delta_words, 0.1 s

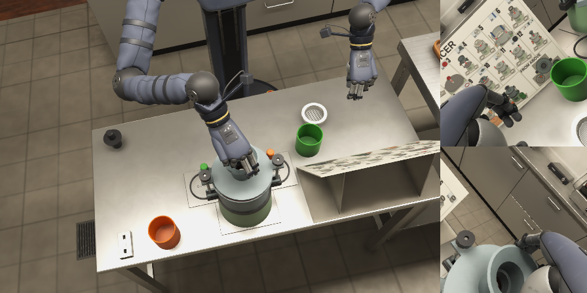R -31 872 431, 3 100 0, 52 -1 -86, 71, tips 14 4 124, 25 95 125, 6 85 124, -10 43 56, -22 42 51. L 308 1006 719, 0 100 -1, -5 1 100, 27, tips 15 -26 124, 23 -68 126, 6 -68 125, -10 -40 66, -21 -39 60. Base. Camera 1178, -8 88 47, 100 9 0

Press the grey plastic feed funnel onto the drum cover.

R left 1 down 8 near 1 tipaway 1 tipleft 1 close 15t503546493i497476501m500481496r500500500l500500500 L down 1 near 3 tipaway 0 open 1t500500500m500500500r500500499l500500500 B500500500
